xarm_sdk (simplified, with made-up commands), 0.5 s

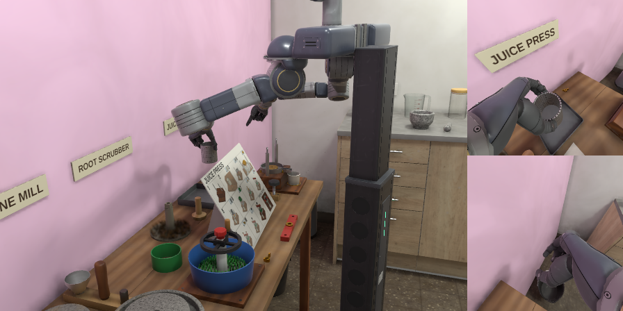R 623 -395 251, 50 22 -84, 39 -92 0, 18, tips 15 23 124, 15 70 125, 6 43 74, -10 40 66, -22 39 60. L 541 31 249, -4 -42 -91, -100 8 0, 59, tips 15 -10 124, 24 -84 126, 6 -84 125, -11 -43 56, -22 -42 51. Base. Camera -513 1294 725, 56 -77 -30, -81 -58 -4
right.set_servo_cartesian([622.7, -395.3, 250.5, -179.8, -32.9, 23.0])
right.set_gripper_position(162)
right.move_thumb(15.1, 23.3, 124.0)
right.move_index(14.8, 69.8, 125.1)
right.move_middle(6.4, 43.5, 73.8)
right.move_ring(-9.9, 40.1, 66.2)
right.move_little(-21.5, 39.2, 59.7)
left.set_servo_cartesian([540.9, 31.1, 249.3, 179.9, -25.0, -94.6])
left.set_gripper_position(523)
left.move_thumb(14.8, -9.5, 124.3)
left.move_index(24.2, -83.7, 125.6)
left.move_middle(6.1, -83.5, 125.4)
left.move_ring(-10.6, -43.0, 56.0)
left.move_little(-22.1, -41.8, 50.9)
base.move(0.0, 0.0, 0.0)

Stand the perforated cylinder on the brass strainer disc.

right.set_servo_cartesian([622.5, -395.9, 250.5, -179.8, -32.9, 23.0])
right.set_gripper_position(161)
right.move_thumb(14.5, 23.5, 124.0)
right.move_index(14.5, 70.0, 125.1)
right.move_middle(5.5, 43.5, 74.0)
right.move_little(-21.3, 39.2, 59.9)
left.set_servo_cartesian([529.1, -94.1, 242.5, 179.8, -25.2, -98.7])
left.set_gripper_position(395)
left.move_thumb(16.1, -27.1, 122.7)
left.move_index(22.7, -75.2, 124.7)
left.move_middle(6.1, -73.9, 123.9)
left.move_ring(-10.8, -43.3, 55.9)
left.move_little(-21.7, -41.8, 50.9)
